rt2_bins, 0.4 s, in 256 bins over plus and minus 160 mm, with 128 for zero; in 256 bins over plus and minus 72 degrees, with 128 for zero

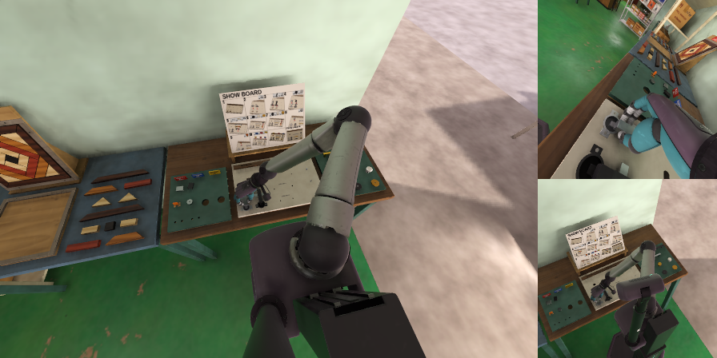R 378 182 914, -5 4 -100, -2 100 4, 16, tips 15 32 124, 24 63 125, 7 63 125, -10 43 56, -22 42 51. Base. Head -12 60. Camera 8 140 1752, 49 -10 -87, -20 -98 0

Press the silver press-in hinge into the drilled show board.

0 130 134 147 128 128 126 159 128 119 128 128 135 128 128 136 128 128 127 131 127 128 130 128 128 128 128 128
